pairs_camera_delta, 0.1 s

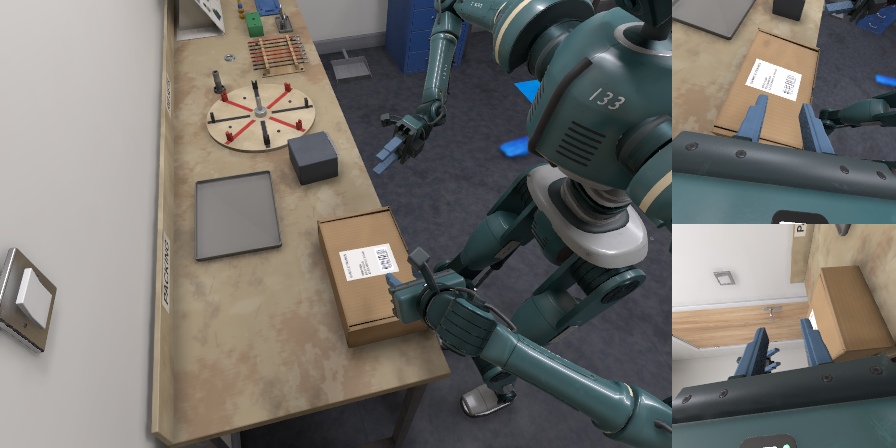R 102 -139 990, -65 64 -40, -6 49 87, 40. L 122 93 769, -24 -21 95, 95 -27 19, 40. Base. Camera 849, -2 -64 -77

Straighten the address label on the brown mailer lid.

R: position x=+0 y=+0 z=+0 | L: position x=+2 y=+8 z=-25 rotation rx=+0.4 ry=-0.9 rz=-0.6 | base forward=+0 left=+0 turn_left=+0.0
